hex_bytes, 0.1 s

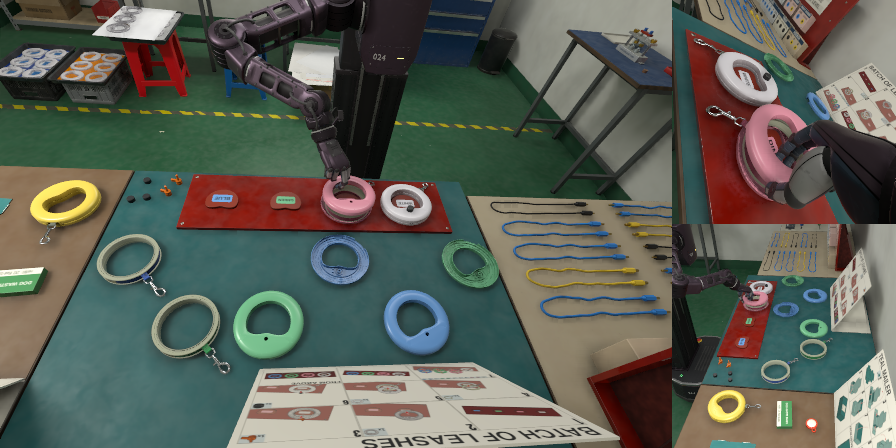R 58 589 634, -2 100 -4, 62 -2 -78, 23, tips 13 20 104, 20 55 106, 5 56 105, -9 36 47, -18 36 42. Base. Camera 648, 8 77 63, 100 -10 0

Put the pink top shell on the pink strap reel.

7FD7F58217F1817857E70800800800800800800800800800800800800800800800800800800
